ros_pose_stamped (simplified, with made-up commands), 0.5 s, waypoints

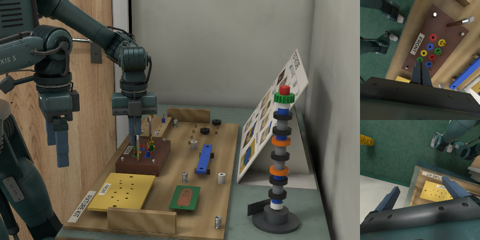R 301 -278 177, -1 0 -100, -50 87 1, 110. L 382 48 83, 0 0 -100, 97 25 0, 2. Base. Camera 669 -1205 557, -13 94 -31, 99 14 1
right_pose: {position: {x: 0.3013, y: -0.2776, z: 0.1773}, orientation: {x: 0.256, y: -0.967, z: -0.002, w: 0.004}}
right_gripper: {position: 0.1100}
left_pose: {position: {x: 0.3825, y: 0.0479, z: 0.0832}, orientation: {x: 0.611, y: 0.792, z: 0.001, w: 0.002}}
left_gripper: {position: 0.0018}
base: {forward: 0.0000, left: 0.0000, turn_left: 0.000}

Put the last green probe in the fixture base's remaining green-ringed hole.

right_pose: {position: {x: 0.3012, y: -0.2778, z: 0.1772}, orientation: {x: 0.256, y: -0.967, z: -0.002, w: 0.004}}
left_pose: {position: {x: 0.3827, y: 0.0471, z: 0.0716}, orientation: {x: 0.605, y: 0.796, z: -0.001, w: 0.001}}
left_gripper: {position: 0.0000}
base: {forward: 0.0003, left: -0.0006, turn_left: 0.000}
